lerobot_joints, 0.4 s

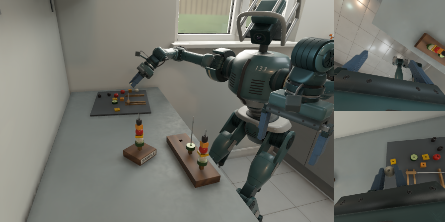R joints 117 86 -107 121 -119 69 55, 486 -422 158, 69 -19 -70, -26 -96 0, 26. L joints 123 50 -107 70 -74 105 -161, 512 381 232, 0 0 -100, 0 -100 0, 110. Torso joints 274. Base. Camera 989 547 508, -55 -72 -42, -80 59 3
{"right_j1.pos": 116.8, "right_j2.pos": 86.2, "right_j3.pos": -106.9, "right_j4.pos": 121.0, "right_j5.pos": -119.5, "right_j6.pos": 68.9, "right_j7.pos": 54.8, "right_grip.pos": 24, "left_j1.pos": 122.5, "left_j2.pos": 50.3, "left_j3.pos": -107.2, "left_j4.pos": 70.1, "left_j5.pos": -73.7, "left_j6.pos": 104.7, "left_j7.pos": -161.2, "left_grip.pos": 100, "t1.pos": 274.1, "forward.pos": 0.0, "left.pos": 0.0, "turn_left.pos": 0.0}

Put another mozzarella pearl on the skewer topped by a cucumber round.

{"right_j1.pos": 122.2, "right_j2.pos": 75.9, "right_j3.pos": -110.3, "right_j4.pos": 129.5, "right_j5.pos": -114.2, "right_j6.pos": 66.1, "right_j7.pos": 58.0, "right_grip.pos": 22, "left_j1.pos": 122.4, "left_j2.pos": 50.4, "left_j3.pos": -107.2, "left_j4.pos": 70.2, "left_j5.pos": -73.7, "left_j6.pos": 104.5, "left_j7.pos": -161.2, "left_grip.pos": 100, "t1.pos": 275.3, "forward.pos": -0.1, "left.pos": 0.0, "turn_left.pos": 0.0}
